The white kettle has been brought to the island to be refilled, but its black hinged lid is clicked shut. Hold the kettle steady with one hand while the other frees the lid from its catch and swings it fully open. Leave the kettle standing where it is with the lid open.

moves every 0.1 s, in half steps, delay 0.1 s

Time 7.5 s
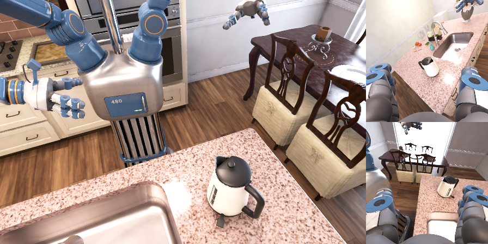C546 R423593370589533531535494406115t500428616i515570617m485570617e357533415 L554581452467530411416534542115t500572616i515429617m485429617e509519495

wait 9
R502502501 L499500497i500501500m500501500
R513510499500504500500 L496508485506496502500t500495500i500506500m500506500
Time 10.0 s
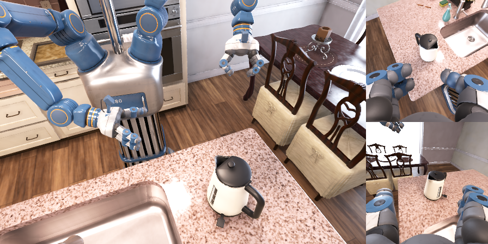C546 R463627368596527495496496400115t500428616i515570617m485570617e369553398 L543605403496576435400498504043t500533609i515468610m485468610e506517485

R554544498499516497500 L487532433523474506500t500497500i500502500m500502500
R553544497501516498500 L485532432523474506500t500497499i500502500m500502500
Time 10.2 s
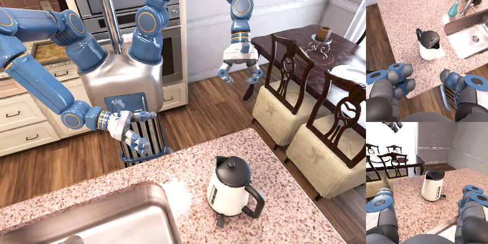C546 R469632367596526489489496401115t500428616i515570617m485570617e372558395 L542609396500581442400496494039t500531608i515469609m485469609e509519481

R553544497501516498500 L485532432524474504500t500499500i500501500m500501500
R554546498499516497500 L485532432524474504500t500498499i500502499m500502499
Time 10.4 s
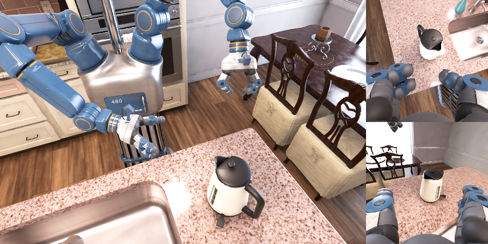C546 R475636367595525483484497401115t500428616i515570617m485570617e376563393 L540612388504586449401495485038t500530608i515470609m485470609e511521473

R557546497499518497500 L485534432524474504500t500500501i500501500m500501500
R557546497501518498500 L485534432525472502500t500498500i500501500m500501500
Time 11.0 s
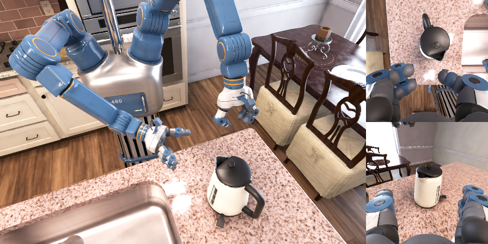C546 R494652366591523466465498406115t500428616i515570617m485570617e397579391 L535624365511597477411500455036t500529608i515471609m485471609e506534441

R559542491501518498500 L487544436526474501500
R557538490501516498500 L487546443526476501500
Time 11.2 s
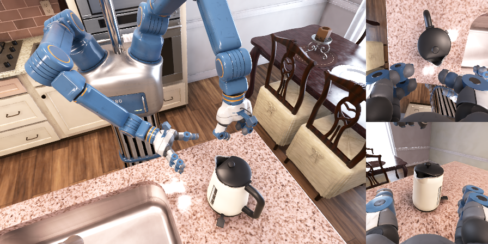C546 R501657364589522460459499409115t500428616i515570617m485570617e404585392 L534629358512599489415505447036t500530608i515471609m485471609e503543430

R553532490501514498500e552546516 L491548453523478501500
R544522488499512497500e538540516 L495544468519482501500
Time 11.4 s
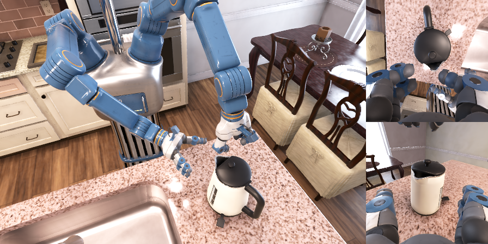C546 R507661363587522455454500411115t500428616i515570617m485570617e410590394 L533635353512599499420509441036t500530608i515471609m485471609e501554421

R534514489499510497500 L499536483514486500500
R519506493500506500500 L502518494507492500500
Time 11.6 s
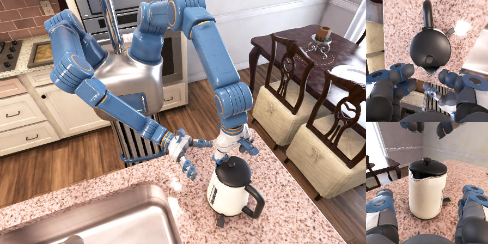C546 R511662362585520452451500413115t500428616i515570617m485570617e413594396 L533639350512599506424513437036t500530608i515471609m485471609e500563416

hold
L501498503
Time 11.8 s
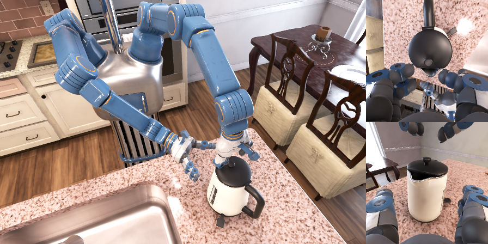C546 R512663361585521451450500413115t500428616i515570617m485570617e414594396 L533640350512599507424514436036t500530608i515471609m485471609e500565415

hold
hold
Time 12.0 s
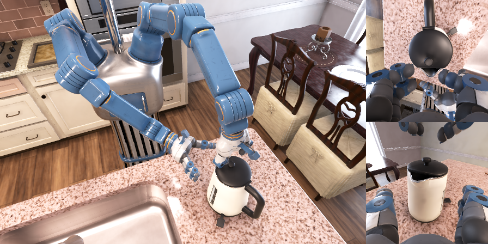C546 R512663362585521451450500413115t500428616i515570617m485570617e414594396 L533640350512599507424514436036t500530608i515471609m485471609e500565416

hold
R530506484 L499520502
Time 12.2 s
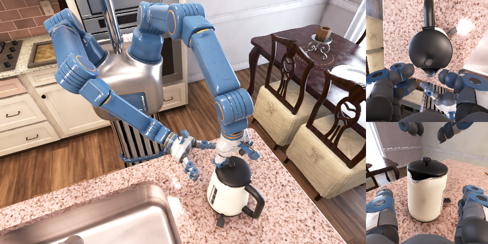C546 R512663361585521451450500413115t500428616i515570617m485570617e414594396 L533640350512599507424513436036t500530608i515471609m485471609e500565416

R559512470 L498540503
R572516464 L499548504
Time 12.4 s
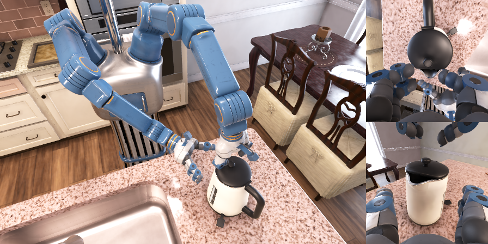C546 R518664358585521451450500413115t500428616i515570617m485570617e419598399 L533644351512599507424514436036t500530608i515471609m485471609e500566415

R569514465 L502546504
R550510476 L501542503
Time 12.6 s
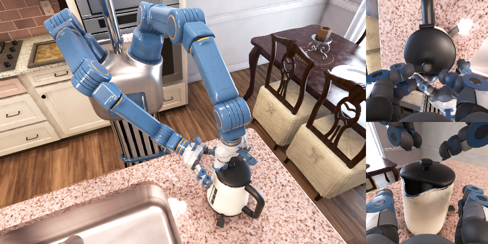C546 R526666354585521452450500413115t500428616i515570617m485570617e425605404 L533649351512599507424513436036t500530608i515471609m485471609e500569414

R529506486t500501500i500497500m500497500 L499534502
R512502493t500505500i500495500m500495500 L497526501
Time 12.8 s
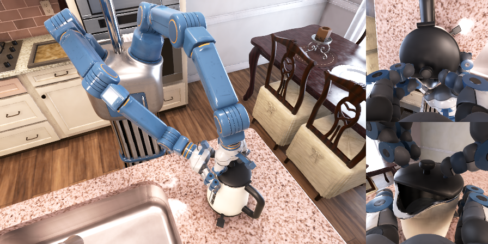C546 R529667352585521451450500413115t500428616i515570618m485570618e428609407 L533653351512599507424513436036t500530608i515471609m485471609e500571414

L499518502t500497500i500502500m500502500
Rt500505500i500496500m500501500 L501516503501498498500t500493501i500508500m500508500
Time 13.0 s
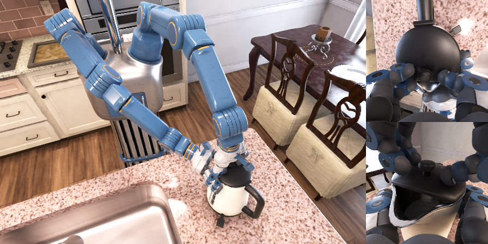C546 R529667352585521451450500413113t500432616i515567618m485567617e428610407 L533654350512599506424513436034t500528606i515471609m485471609e500572414

Rt500504500i500501500 L501514503t500490501i500512500m500512500
Rt500504501i500497501m500495501 L504514505503500499500t500490502i500512500m500512500
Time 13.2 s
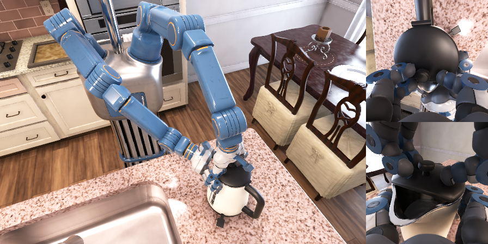C546 R529667352585521451450500413112t500433616i515566617m485569617e428610407 L532654350512599506425513436025t500523606i515475610m485476609e500572413

Rt500513504i500489503m500486503 L504514505t500494502i500501499m500507500
Rt500521505i500479504m500479504 L501514503t500501500i500503497m500501498
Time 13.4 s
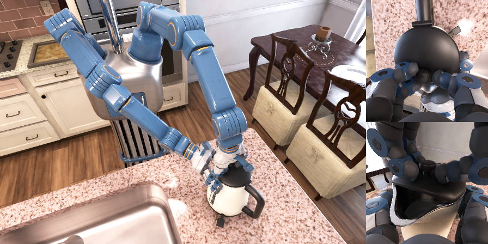C546 R529667352585521451450500413109t500435616i515566618m485567618e428610407 L533655350512599506425513436015t500517606i516478611m485482610e500572413

Rt500523504i500479504m500480504 L499512502t500499496i499507493m500503495
Ri500480503m500481503 L499512502t500496494i499511492m500506493
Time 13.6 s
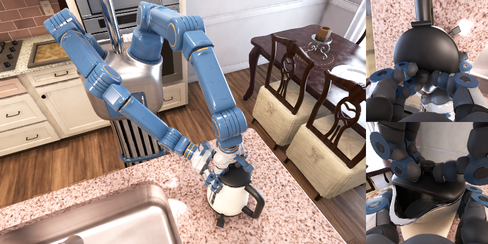C546 R529667352585521452451500413107t500435617i515565618m485565618e428610407 L532655350512599506425513436014t500517604i516477609m485482608e500573413

Rt500523503m500481503 Lt500496496m500505495
L496506499t500494498i499512494m500506497
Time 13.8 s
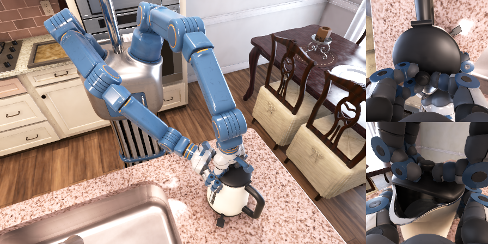C546 R529667352585521452451500413107t500435617i515564618m485565618e428609407 L533656350512599507425514436010t500515601i516479607m485486604e500574413

Lm500504499
Li498511496m500503500
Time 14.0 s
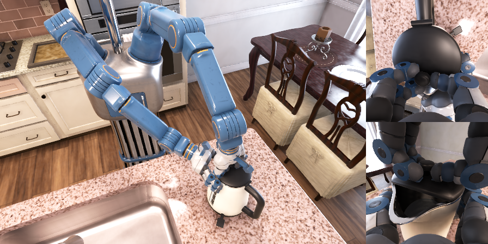C546 R529667352585521452451500413106t500436617i515564618m485565618e428609407 L533656350512599507425514436008t500514601i517479607m484488604e500574413

L493504500i498512495
L491506499t500495498i498513494m501502500
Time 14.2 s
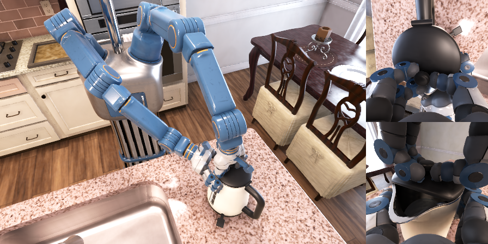C546 R529667352585521452451500413106t500436617i515564618m485565618e428609407 L533656350513599507425514435007t500513602i517479608m484489604e499574413

Li498514494
Rt500521503i500482503m500483503 L489502498i497514494m501502499
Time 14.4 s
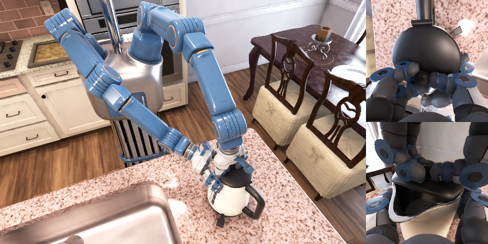C546 R529667352585521452450500413105t500437617i515564618m485565618e428609407 L533656350513599507425514435006t500513602i518479608m485489604e499574413

L490498501i497515493m501502499
Rt500519503 L491494499t500495497m501502499
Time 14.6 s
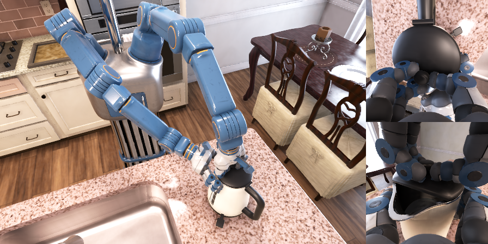C546 R529667351585521451450500413105t500437617i515564618m485565618e428609407 L533656350512599507425514435006t500513603i518479609m485490604e499574413

Ri500483503 L491488499i496515492
L492482497t500494496i495516492m501502500
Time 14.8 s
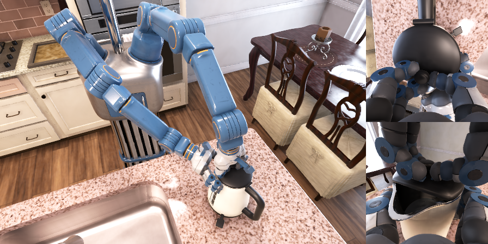C546 R529667351585521451450500413105t500437617i515564618m485565618e428609407 L533655350512599507425514436006t500513603i519479609m485491604e499574413

L493478496t500493495i495516491
L495480497
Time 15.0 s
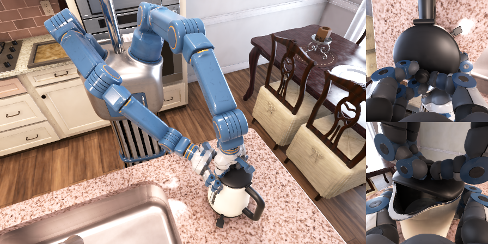C546 R529667351585521451450500413105t500437617i515564618m485565618e428609407 L533654349512599508425514436005t500513604i519479611m485492604e499574413

Lt500493495i494517489m501501501
Lt500494496i494516490m501499501
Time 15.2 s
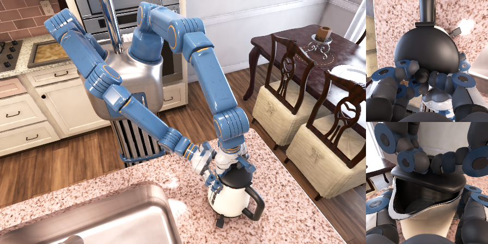C546 R529667351585521451450500413104t500437618i515564618m485565618e428609407 L533653349512599507425514436005t500513604i519479611m485492604e499574413

L493494500
L493492500t500496498i493514491m501497502
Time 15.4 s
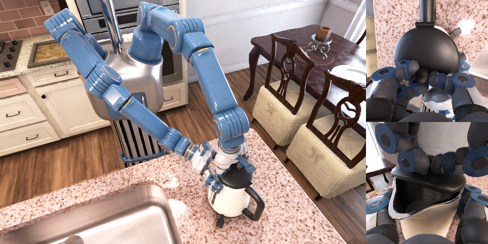C546 R529667351585521451450500413104t500438618i515564618m485565618e428609407 L533653349512599507425514436005t500513604i519479611m485492604e499574413

L498490496495508497500t500498499i493513493m501496503
L503486492492514494500t500499500i493511494m501495504
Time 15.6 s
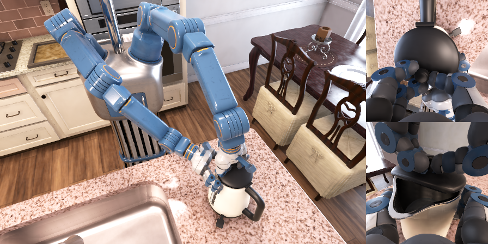C546 R529667351585521451450500413104t500438618i515564618m485564618e428609407 L534653349513599506424514437006t500513604i518478612m485490605e499573413

L504478491486514493500t500501501i493510494m501495504
L504476491479514491500t500501501i495510494
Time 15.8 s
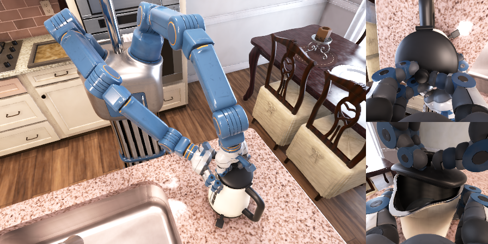C546 R529667351585521451450500413102t500439618i515563618m485564618e428610407 L534651348516599501421513440008t500513605i517478612m485488608e500569414

L506470487473514489500t500502501i496509494m501497501
L510466485470514492500t500502501i497508495
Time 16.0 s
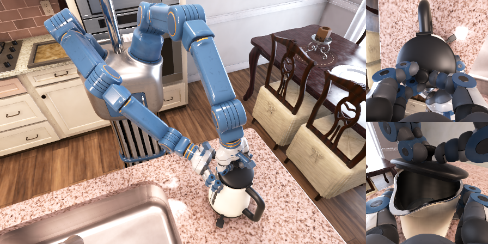C546 R529667352585521451450500413102t500439618i516563619m485564618e428610407 L535648347519598491418511443009t500515606i516479612m484487608e500562417

L513462480465514498500i497507496
L517464478466514504500i499504498m502499501
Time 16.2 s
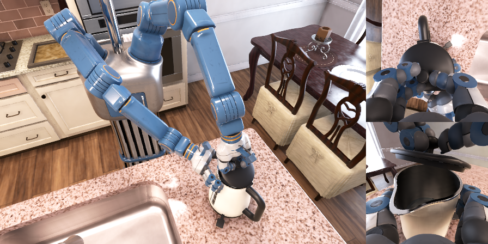C546 R529667352585521451450500413101t500439618i516562619m485563619e428610407 L537644345519596478416505447009t500516606i516482610m483486608e502556420

L524468475471512512500t500501502i499503500m502498502
L526472472475508519500t500501502i501500501m502499502
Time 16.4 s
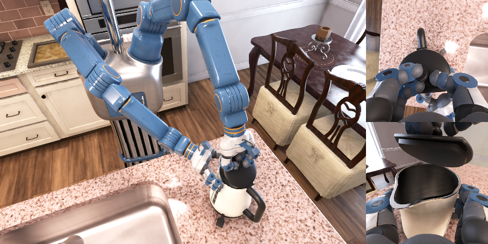C546 R529666352585521451450500413097t500441619i516560619m485560619e428610407 L539641343515593466413496451009t500516606i515485609m483485609e506554424

Rt500514501i499486501 L529476467481504525500m503499502
L532484466486500529500
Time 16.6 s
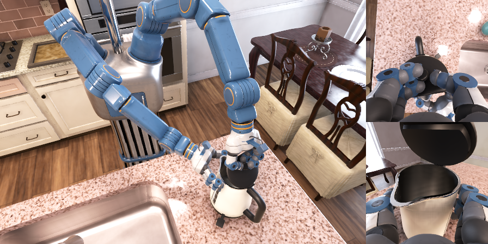C546 R529666352585521451450500413096t500442619i516560619m485560619e428609407 L542637340506591459413484453009t500517608i515485609m482486608e512557427

Rt500512501i499487501m499489501 L534492467490496532500m504498502
Ri499489501 L533500469494494534500
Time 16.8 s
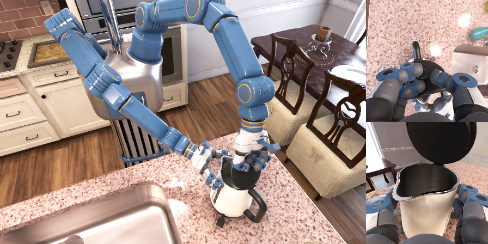C546 R529666352585521451450500413091t500444619i516557619m485558620e428609407 L545635336496590456416473452009t500517608i515484609m482486608e516564426

Rt500508500i499491500m499492500 L524508475495494528500m505497502
Rt500506500i499493500m499493500 L518512481499496519500m505495503
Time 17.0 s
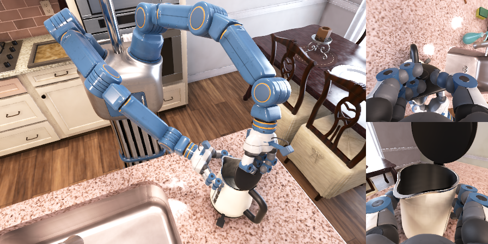C546 R529666352585520451450500413091t500444619i516557619m485558619e428609407 L548634334488588454421464451008t500517608i515484609m483489607e517573424

Rt500504499i499495500m499495500 L513514485500496514500m505493505
Rt500502500i499498500m499498500 L506514492m503493505e481576478
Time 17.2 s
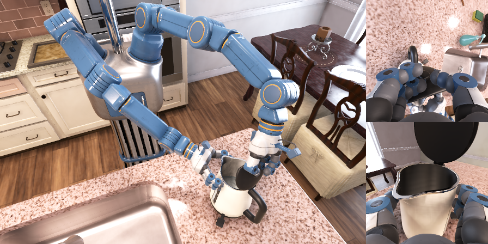C546 R529666352585521451450500413092t500443618i516557619m485558619e428609407 L550634332484588454423460450008t500517608i515484609m487488607e515584421

Rt500499500i499500500m499500500 L499514497499498504500m502492505e491534492
Rt500498500i499501500m499502500
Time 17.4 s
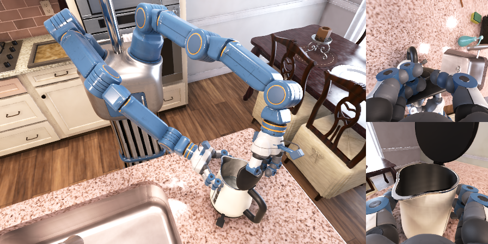C546 R529666352585521451450500413094t500442618i515558618m485558619e428609407 L550634332483587454424459450008t500517608i515484609m488487607e514588420

Rt500497500i500502500m499502500 Lm501491506
Rt500497499i500502500m499503499 Lm500491506
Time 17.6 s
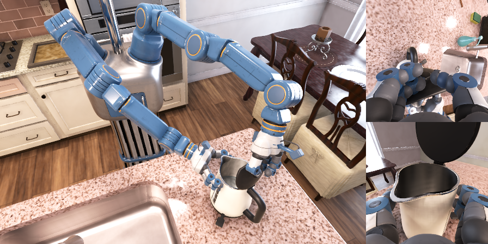C546 R529667352585521451450500413098t500439617i515560618m484560618e428610407 L550634332483587454424459450009t500517608i515484609m489486607e514588420

hold
Rt500501500i500499500m500499500 Lm498491506
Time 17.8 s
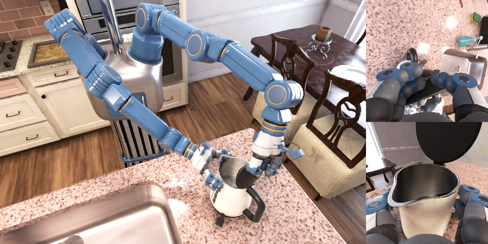C546 R529667352585521451450500413101t500437617i515561618m484561618e428610407 L550634332483587454424459450009t500517608i515484609m489486608e514588420

Rt500503501m501498501 Lm497491507
Ri501498501m501497501 Lm497491507
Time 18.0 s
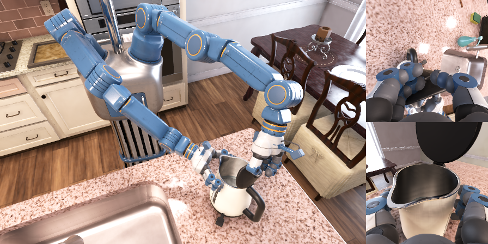C546 R529667352585521451450500413101t500437617i515560618m484561618e428610407 L550634332483587454424459450009t500517608i515484609m489486608e514588420

Ri501498500 Lm496490507
Rt500503500m500498500
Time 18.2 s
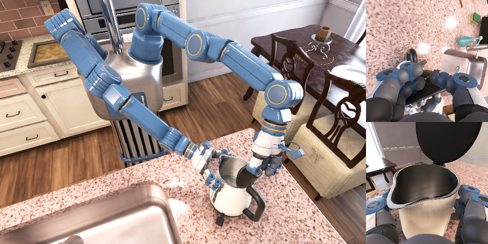C546 R529667352585521452451500413100t500438617i515560618m484561618e428610407 L550634332483587454424459450009t500517608i515484609m489485608e514588420

Rt500504500 Lm495490507
Lm495490507
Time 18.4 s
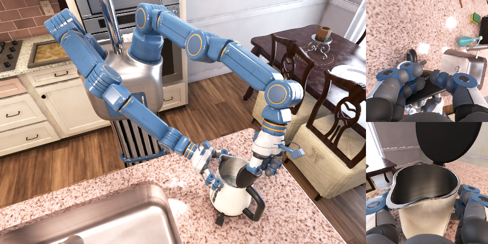C546 R529667352585521452451500413100t500437616i515560618m484560618e428610407 L550634332483587454424458450010t500517608i515484609m488485608e514588420

Rt500504501 L495516497m494490507
Rt500502501i500499500m500499500 Lm494490507
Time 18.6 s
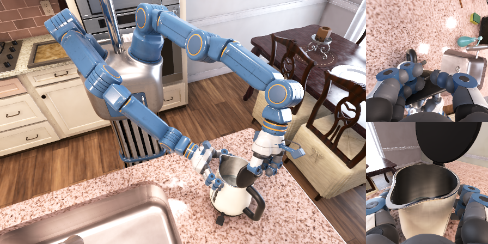C546 R529667353585521452451500413100t500437616i515560618m484560618e428610407 L551634333483587453424458450010t500517608i515484609m488485608e514587420

Ri500501500m500501500 Lm493490507
Rt500501500i500501500m500501500 L495514497t500505500i500495500m493484507
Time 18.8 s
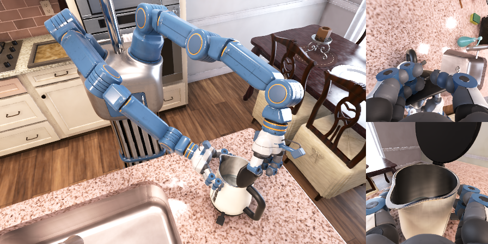C546 R529666353585521452451500413101t500436616i515560618m484560618e428610407 L551634333483587453424458450010t500517608i515484609m486485608e515587420

R500500493t500501500i500501500m500501500 L499508497500500500500t500510500i500490500m493477505e509482508
R498500492t500501500 L506498499497498498500t500505500i500496500m493482506e522452522
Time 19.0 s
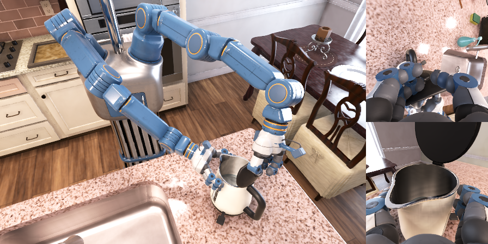C546 R530667352585521452451500413103t500435615i515560618m484561618e428610407 L551633333484587453424459450016t500520608i515482609m485482609e515585421

Rt500500501i500502500m500502500 L514484504495494497500t500508500i500492500m494478504
R496498495t500500501i500503500m500503500 L516458508492494497500t500503500i500497500m500494500
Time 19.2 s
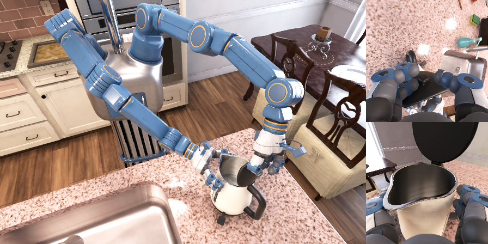C546 R529667352585521452451500413104t500434615i515561618m484561618e428609407 L552632333485586451424459449028t500524608i515478609m480469614e518579424

R489496502t500499501i500504500m500504500 L508438513t500508500i500492500m504499497
R478492512t500495501i500506501m500507500 L500428514498498499500t500511500i500488500m505499496
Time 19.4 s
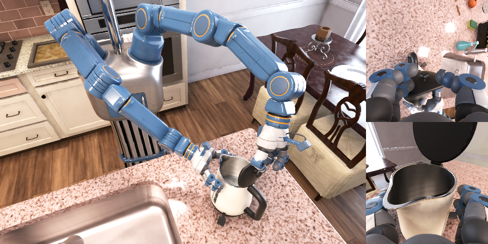C546 R529666352585521452451500413108t500433615i515563618m484563618e427608406 L554625334486585449425458449033t500526608i515476609m481466613e520572427

R462490520t500497501i500505500m500507500 L496432521t500516504i500484504m504493501
R444488530498496496500i500505500 L494440527t500517507i500483507m502488506
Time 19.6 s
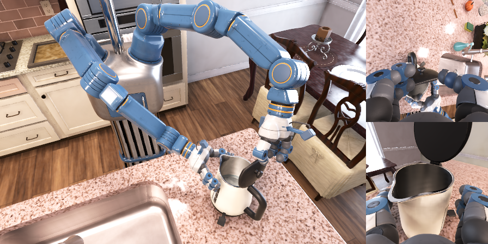C546 R525665354585521451450500413115t500430616i515567618m484568618e424604403 L553618336487585449425458449044t500534609i515468610m484465611e520565429

R428486543497490491500t500498499i500503499e431464456 L495454533t500518507i500483507m501483507
R418484554496486485500t500499499e418476457 L497468534t500520504i500479505m500482504
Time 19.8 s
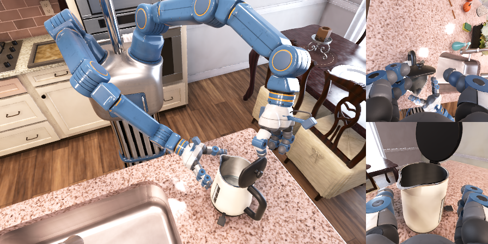C546 R517664358587518454453500412115t500429616i515569618m484571618e417600398 L553613339487585449425458449063t500544614i515459615m485457616e521559433

R414486556495482482500m501500500 L497480529t500521502i500481502m500480501
R421492553494484484500t500499500 L496488524t500521501i500478501m500480500
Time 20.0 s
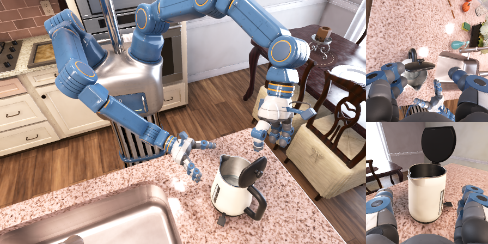C546 R507663364590512459458501409115t500429615i515570617m484571618e408598394 L552610343487585449425458449085t500555616i515447618m485447618e521554437

R438496545496486488500 L497494519m500485500
R455498535497490491500 L500496514
